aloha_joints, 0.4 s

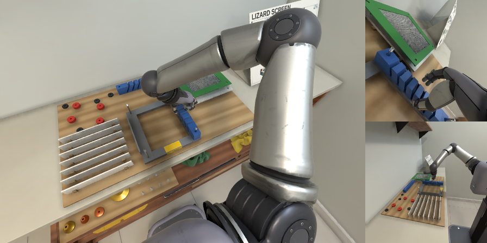R joints 133 32 37 112 -82 -87 150, 449 -203 949, 1 1 -100, 1 -100 -1, 43, tips 13 11 105, 20 67 105, 5 67 105, -8 34 55. Torso joints 753. Base. Head -27 56. Camera 115 -34 1414, 51 -25 -83, -45 -89 0
[2.325, 0.563, 0.643, 1.953, -1.437, -1.517, 2.623, 0.54, 0.013, 0.011, 0.105, 0.020, 0.067, 0.105, 0.005, 0.067, 0.105, -0.008, 0.034, 0.055, 0.753, 0.000, 0.000, 0.000, -0.464, 0.970]

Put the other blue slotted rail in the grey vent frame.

[2.388, 0.539, 0.710, 1.837, -1.464, -1.511, 2.286, 0.55, 0.013, 0.011, 0.105, 0.020, 0.068, 0.105, 0.005, 0.068, 0.105, -0.008, 0.034, 0.056, 0.754, 0.000, 0.000, 0.000, -0.463, 0.969]
